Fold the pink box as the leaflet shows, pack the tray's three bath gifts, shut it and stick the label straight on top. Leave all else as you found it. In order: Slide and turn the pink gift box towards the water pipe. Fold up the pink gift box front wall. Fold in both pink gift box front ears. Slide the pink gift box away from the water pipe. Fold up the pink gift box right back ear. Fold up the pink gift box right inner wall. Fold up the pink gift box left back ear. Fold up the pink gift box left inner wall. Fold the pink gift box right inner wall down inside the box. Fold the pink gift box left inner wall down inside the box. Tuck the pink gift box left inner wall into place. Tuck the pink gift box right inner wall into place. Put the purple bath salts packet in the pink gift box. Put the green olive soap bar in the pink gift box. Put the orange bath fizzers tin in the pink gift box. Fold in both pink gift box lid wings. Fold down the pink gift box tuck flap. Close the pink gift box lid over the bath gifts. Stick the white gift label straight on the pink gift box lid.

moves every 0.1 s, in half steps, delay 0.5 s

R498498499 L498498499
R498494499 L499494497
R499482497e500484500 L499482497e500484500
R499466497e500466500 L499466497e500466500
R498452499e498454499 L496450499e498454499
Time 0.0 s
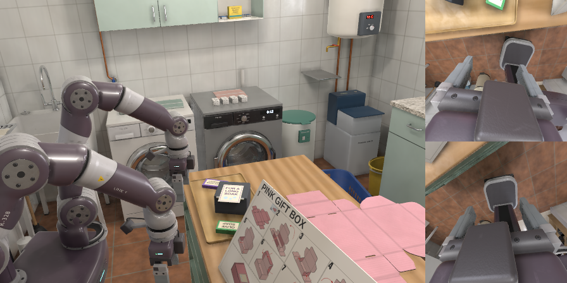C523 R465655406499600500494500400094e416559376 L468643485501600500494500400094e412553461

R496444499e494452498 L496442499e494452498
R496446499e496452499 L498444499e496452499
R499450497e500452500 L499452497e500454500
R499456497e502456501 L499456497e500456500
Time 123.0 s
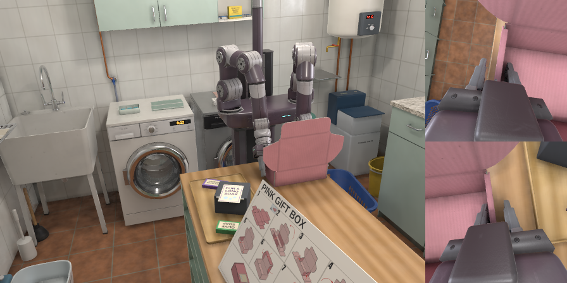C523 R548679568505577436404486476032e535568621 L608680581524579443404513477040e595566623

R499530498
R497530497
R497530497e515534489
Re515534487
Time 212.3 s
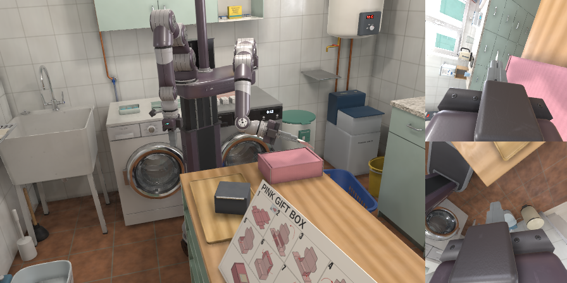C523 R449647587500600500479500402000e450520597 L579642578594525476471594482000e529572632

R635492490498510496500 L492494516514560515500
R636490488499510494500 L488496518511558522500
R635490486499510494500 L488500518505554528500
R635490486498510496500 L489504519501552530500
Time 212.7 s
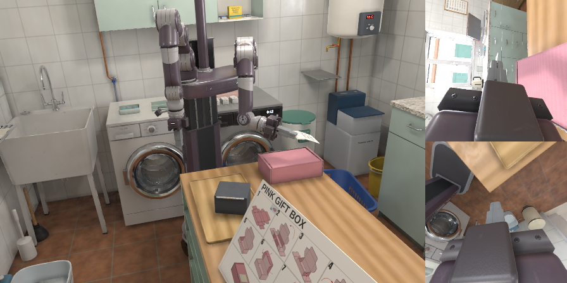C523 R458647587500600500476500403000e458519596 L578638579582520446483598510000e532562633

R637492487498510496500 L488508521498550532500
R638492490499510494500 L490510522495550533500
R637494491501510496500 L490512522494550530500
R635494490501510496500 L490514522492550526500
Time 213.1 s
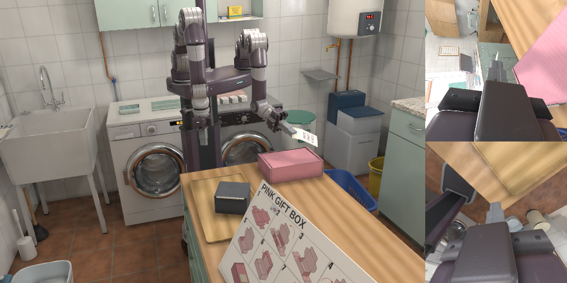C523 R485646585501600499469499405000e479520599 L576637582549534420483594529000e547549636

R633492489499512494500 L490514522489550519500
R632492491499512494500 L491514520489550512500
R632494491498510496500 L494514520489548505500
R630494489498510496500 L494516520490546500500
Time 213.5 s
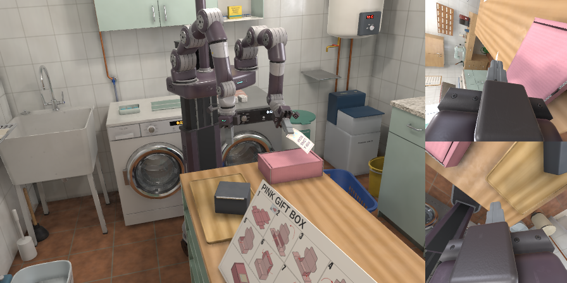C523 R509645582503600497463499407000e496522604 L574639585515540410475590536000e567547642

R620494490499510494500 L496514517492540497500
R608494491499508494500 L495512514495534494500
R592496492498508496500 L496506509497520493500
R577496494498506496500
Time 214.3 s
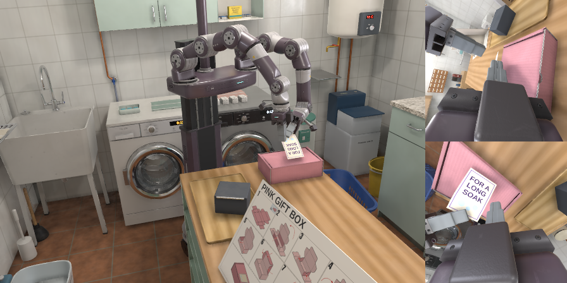C523 R566644577506600496449499414000e520541612 L570646594447530420488590541000e590562653

hold
hold
R496498499 L498498499
R494498498 L497498498
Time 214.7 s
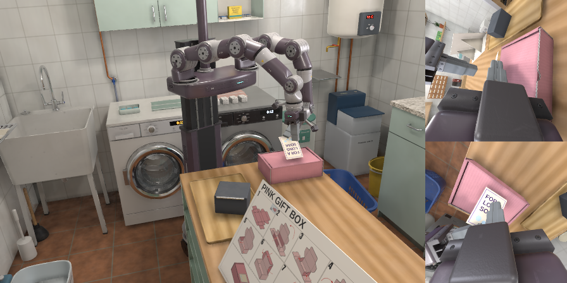C523 R577643576506600495447499415000e524549614 L570646594445530422491590542000e591562653

R493498500
hold
hold
R497498501
R495510504 L497504501
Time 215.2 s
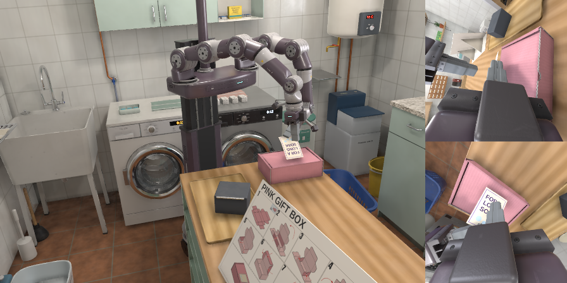C523 R577643576507600495447499415000e524549614 L570646594445530422491590542000e591562653

R492542512 L497518498
R492572516 L496530499500502500500
R493582514502500501500 L496532507
R495576511 L495532514
R497560505 L495532518
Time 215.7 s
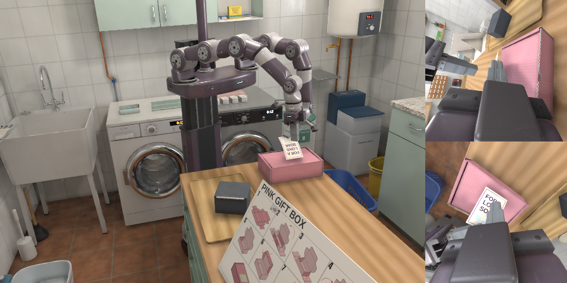C523 R576643576507600495447499415000e524549613 L570646594445530422491590542000e591562653

R496540502500500500500 L494532515
R497518501 L494530513
R497506501 L496524509
R497506501 L497512505
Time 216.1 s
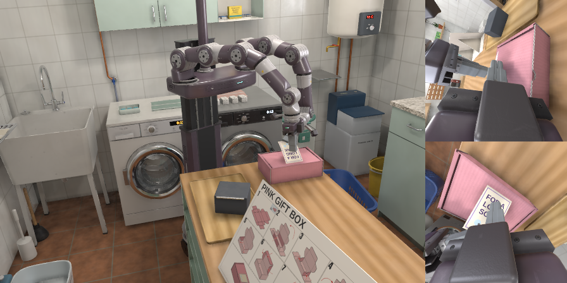C523 R575658579506600496447500415000e525557613 L570653594444530423491590542000e591568653

R497510501
R499512502
R498510503
hold
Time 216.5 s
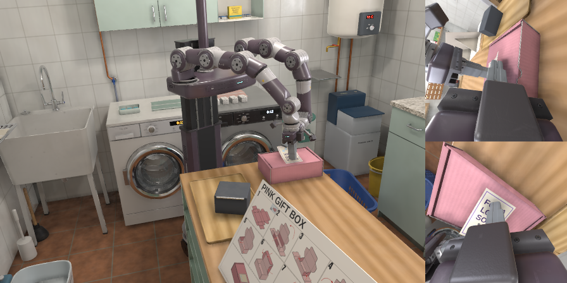C523 R575666579506600496447500415000e526566613 L569660597444530423491590542000e591574654

hold
hold
L499498502500500500518
hold
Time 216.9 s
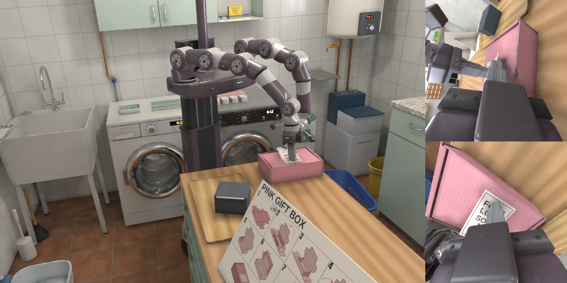C523 R575667579506600496447500415000e526568613 L569660597445530422491591541000e591576654

hold
hold
hold
hold
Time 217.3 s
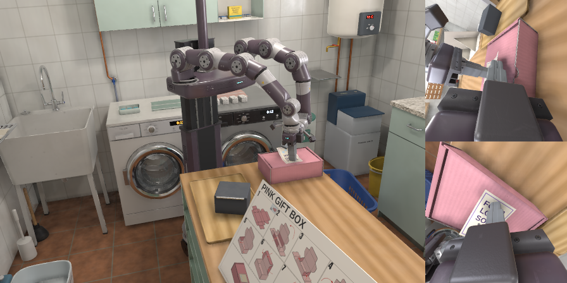C523 R575667579506600496447499415000e526568613 L569661597445530422491590542000e591576654

L499498502
L513488521
L528476544
R498496503 L539456556
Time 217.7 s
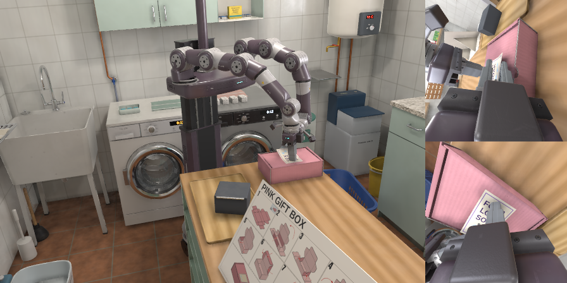C523 R575667579506600496447499415000e526568613 L569661597445530422491590542018e591576654

R498480503 L541440557
R494472515 L546432553
R489476534 L551434549
R486492546 L565448544
R487506544 L579464537
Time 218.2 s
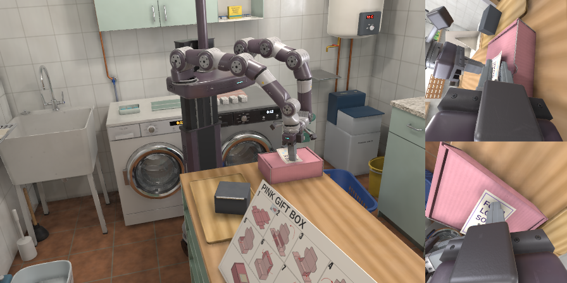C523 R575667579506600496447499415000e526568613 L572658602445530422491590542018e594573657

R490518529 L584476530
R497522512 L577482526
R496520502 L549488517
R496512499
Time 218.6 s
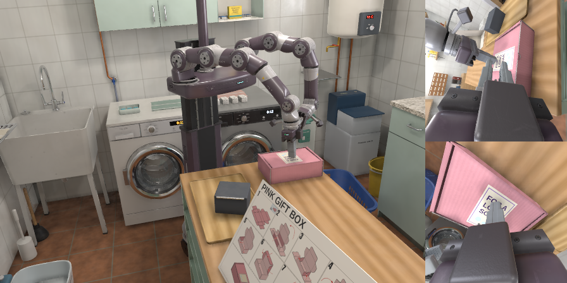C523 R574664582506600496447500415000e526561614 L582646612445530422491590542018e602561667

R496506499
hold
R496494499
R494480501
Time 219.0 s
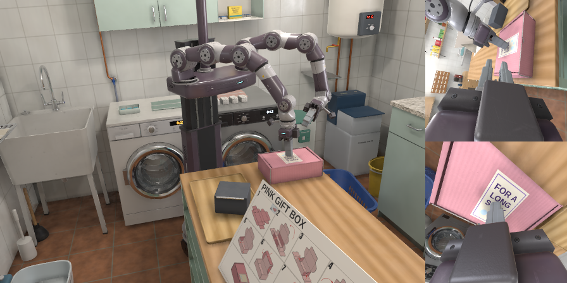C523 R573667588506600496447499415000e527560617 L599640620445530422491590542018e609559677

R494472513
R490474532501500498500
R489490545
R487508547
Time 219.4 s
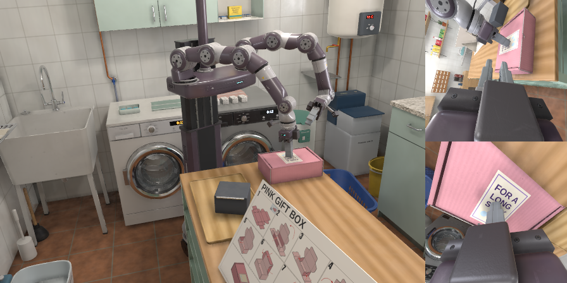C523 R573668588506600496447500415000e528561617 L601640620445530422491590542018e609559678

R491518530
R494522513
R497520501
R498516499
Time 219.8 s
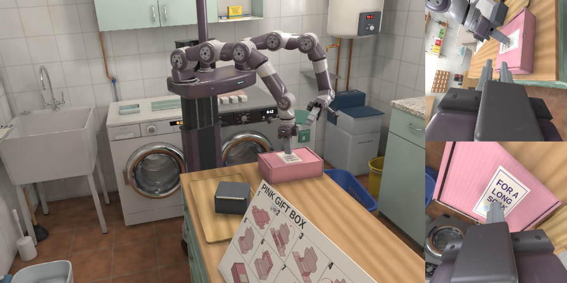C523 R572664590506600496447500415000e527555618 L602640620445530422491590542018e609559678

R497508501
hold
hold
hold
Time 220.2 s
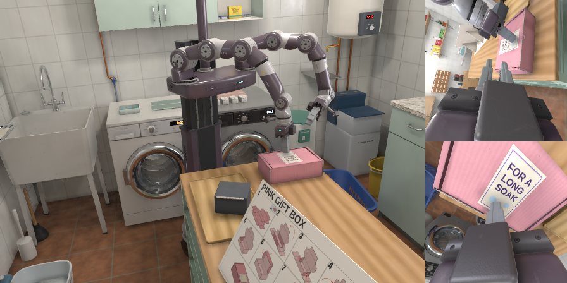C523 R571667598506600496447500415000e529554621 L602640620445530422491590542018e609559678

hold
R497470501 L498498499500500500540
R494432498499500497528 L498498499500500500540
R481402482500500500500 L497496501500500500528
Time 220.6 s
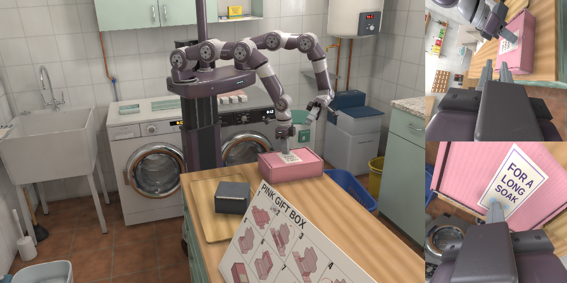C523 R571668597506600496447500415000e529556620 L601640620445530422491590542018e609559678

R462398467502500504540 L495496504
R447410450504500505532
R441428441504500508500
R445444446506500509500
R455456455504500508500
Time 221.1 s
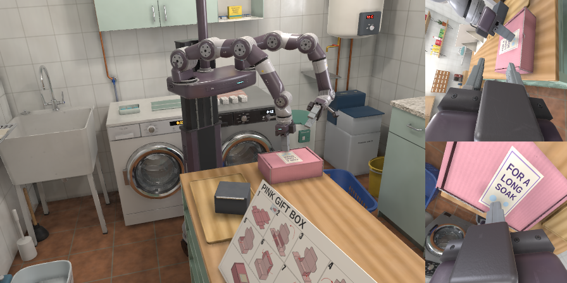C523 R571664597506600496447500415000e528550621 L602640620445530422491590542048e609559678

R474474475
hold
hold
hold
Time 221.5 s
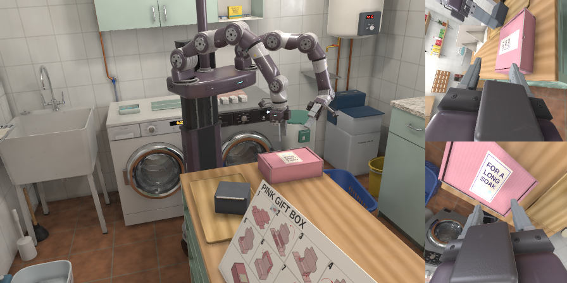C523 R563645590505600498447501415060e520536616 L601640620445530422491590542060e609559678

hold
R496498499
hold
hold
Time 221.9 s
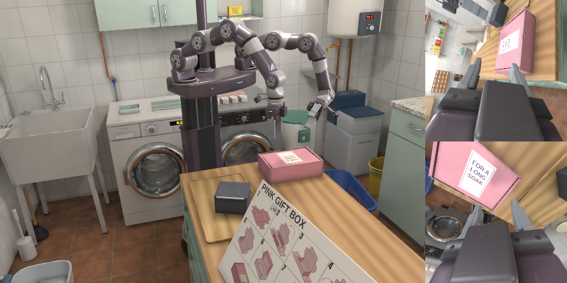C523 R556638582500600500447500415060e516532614 L602640620445530422491590542060e609559678

hold
hold
hold
hold
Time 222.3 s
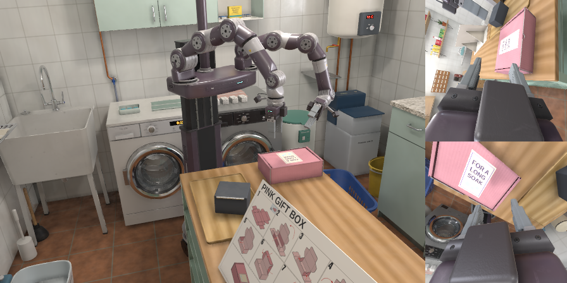C523 R556638582500600500447500415060e516532614 L602640620445530422491590542060e609559678

hold
R497498501
hold
hold
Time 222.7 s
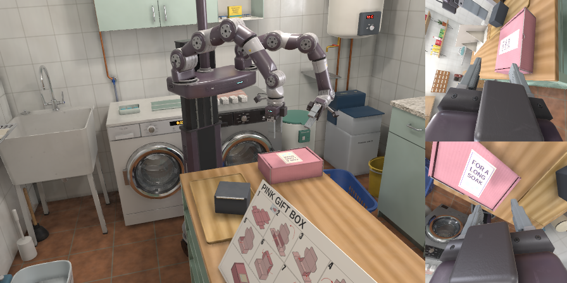C523 R556638582500600500447500415060e516532614 L602640620445530422491590542060e609559678

hold
hold
hold
hold
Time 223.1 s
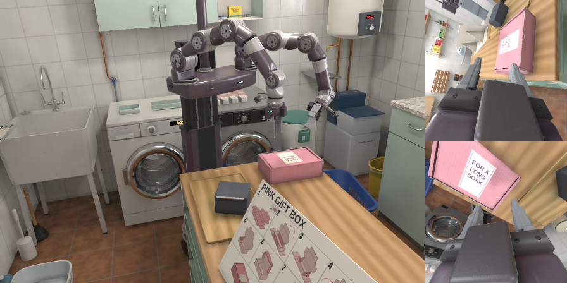C523 R556638582500600500447500415060e516532614 L602640620445530422491590542060e609559678

done
